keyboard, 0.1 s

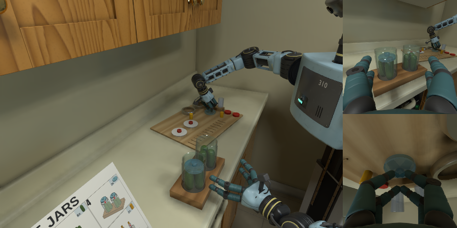R 235 574 1193, 43 87 25, -49 0 87, 16, tips 18 -16 130, 19 16 130, -19 7 127, -19 -6 127. L 169 485 509, -54 0 84, 84 0 54, 112, tips 19 66 131, 19 -66 131, -19 -66 131, -19 66 131. Base. Camera 622, -1 46 89, 100 3 0

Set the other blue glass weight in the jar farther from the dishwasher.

R> r5 s1 x15
